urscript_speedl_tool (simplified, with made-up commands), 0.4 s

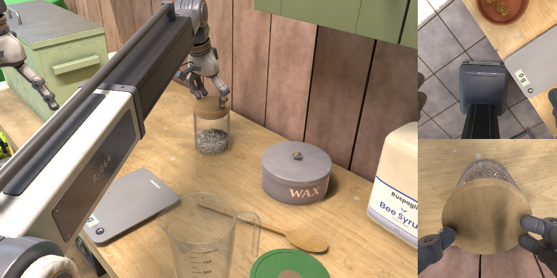R -4 466 939, 17 97 17, -67 -1 75, 65, tips 0 -42 141, 12 41 140, -12 40 143. L -401 354 707, 0 100 0, 100 0 3, 126, tips 0 75 145, 12 -74 147, -12 -74 147. Camera 619, -1 53 85, 100 3 0

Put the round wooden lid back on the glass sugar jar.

right: speedl(in_tool([-0.017, 0.005, -0.038, -0.04, -0.02, 0.01]), a=5)
right: rq_move(121)
right: set_thumb([0.000, 0.000, 0.000])
right: set_index([0.000, 0.000, 0.000])
right: set_middle([0.000, -0.001, -0.003])
left: speedl(in_tool([0.003, 0.002, 0.002, 0.00, 0.00, 0.00]), a=5)
left: rq_move(0)
left: set_thumb([0.000, 0.000, 0.000])
left: set_index([0.000, 0.000, 0.000])
left: set_middle([0.000, 0.000, 0.000])
